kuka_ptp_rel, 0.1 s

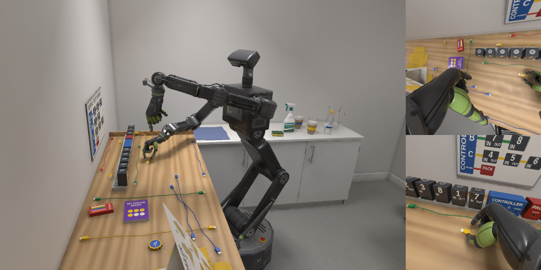R joints 30 30 -40 96 7 -55 81, 599 -152 39, 37 40 -84, 89 -43 18, 13, tips 15 27 125, 15 67 126, 6 44 74, -10 40 66, -21 39 60. L joints 107 1 -90 31 92 -100 53, 604 64 325, -44 -19 -87, -80 -35 49, 71, tips 15 12 123, 15 -105 124, 6 -44 75, -10 -40 67, -21 -39 60. Torso joints 439. Base. Camera 1060 1402 781, -44 -83 -35, -89 46 3

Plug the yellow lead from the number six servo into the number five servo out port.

R: PTP_REL {A1 0.41, A2 -0.19, A3 -0.01, A4 -1.53, A5 2.21, A6 1.09, A7 -0.61}
R: GRIP(13.0)
L: GRIP(71.0)
